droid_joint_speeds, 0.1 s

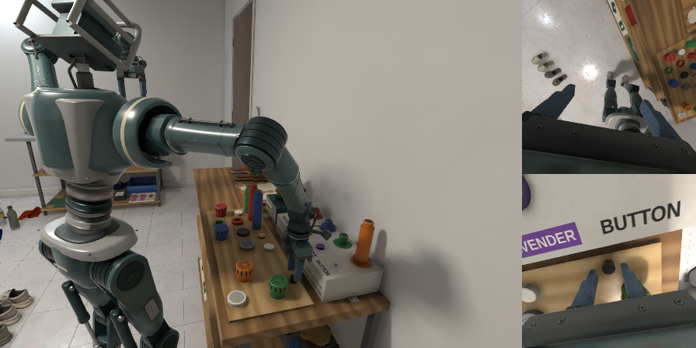R joints 50 101 -97 98 91 -43 43, 220 -572 44, 0 0 -100, -73 -68 0, 40. L joints -24 134 58 105 135 -99 50, 353 221 504, 0 0 -100, 0 -100 0, 110. Torso joints 492. Base. Camera -439 -755 583, 86 40 -32, 44 -90 5

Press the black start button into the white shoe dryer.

[-0.07, -0.14, -0.08, -0.12, -0.01, 0.15, 0.03, 0.64, 0.01, -0.01, 0.00, 0.01, 0.00, 0.00, 0.00, 0.00, 0.000, 0.000, 0.000, 0.00]
